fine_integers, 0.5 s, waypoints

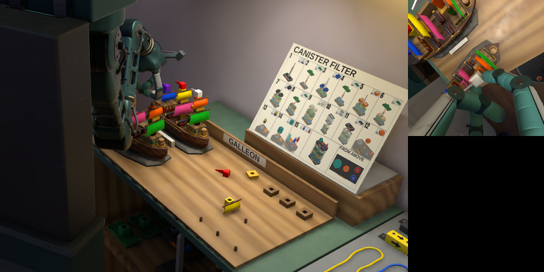R 533 98 1033, 20 -3 -98, -97 12 -21, 25, tips 0 30 107, 17 10 151, -12 7 150. Base. Camera -794 -590 1705, 82 32 -48, 39 -92 6
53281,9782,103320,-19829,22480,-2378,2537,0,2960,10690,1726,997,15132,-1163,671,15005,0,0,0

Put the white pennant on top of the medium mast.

53157,10310,100754,-20901,22081,-2991,1060,0,3000,10617,1132,700,14850,-637,414,14739,-24,1,-4
